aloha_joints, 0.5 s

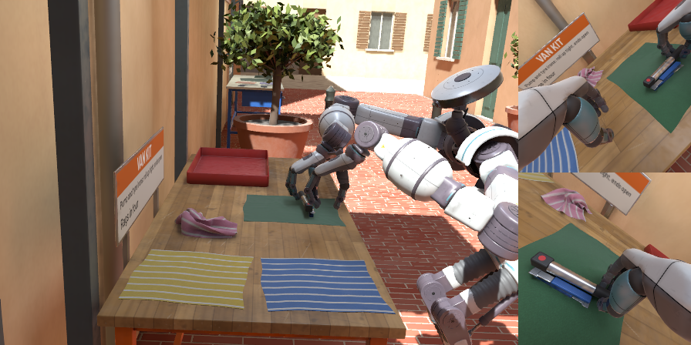R joints 137 30 -98 115 -120 81 -92, 728 33 886, 0 0 -100, 100 2 0, 20, tips 20 35 153, 31 75 155, 6 77 156. L joints 93 72 -36 122 74 -81 28, 673 353 964, 0 1 -100, -97 24 0, 40, tips 21 -28 153, 30 -88 154, 6 -88 154. Torso joints 270. Base. Camera 881 1900 1459, 0 -97 -26, -100 -2 4
[1.615, 1.263, -0.623, 2.121, 1.293, -1.415, 0.493, 0.33, 0.021, -0.028, 0.153, 0.030, -0.088, 0.154, 0.006, -0.088, 0.154, 2.393, 0.529, -1.709, 2.001, -2.096, 1.406, -1.614, 0.17, 0.020, 0.035, 0.153, 0.031, 0.075, 0.155, 0.006, 0.077, 0.156, 0.270, 0.000, 0.000, 0.000]

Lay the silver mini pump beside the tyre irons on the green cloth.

[1.615, 1.263, -0.623, 2.122, 1.294, -1.416, 0.494, 0.33, 0.021, -0.028, 0.153, 0.030, -0.087, 0.154, 0.006, -0.088, 0.154, 2.378, 0.528, -1.719, 2.008, -2.117, 1.403, -1.601, 0.05, 0.022, 0.063, 0.144, 0.029, 0.057, 0.148, 0.006, 0.067, 0.152, 0.270, 0.000, 0.000, 0.000]
